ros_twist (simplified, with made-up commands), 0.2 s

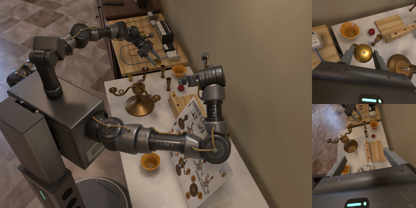R 479 -373 377, 46 58 -67, 79 -62 0, 110. L 749 1 150, 16 -69 -70, -97 -23 0, 55. Base. Camera -399 -776 1215, 57 39 -72, 56 -83 -1

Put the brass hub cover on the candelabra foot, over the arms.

right_twist: {linear: {x: 0.093, y: 0.036, z: -0.062}, angular: {x: -0.07, y: 0.05, z: 0.02}}
right_gripper: {position: 0.105}
left_twist: {linear: {x: -0.091, y: -0.017, z: 0.097}, angular: {x: 0.00, y: 0.00, z: 0.02}}
left_gripper: {position: 0.045}
cmd_vel: {linear: {x: 0.000, y: 0.000}, angular: {z: 0.00}}
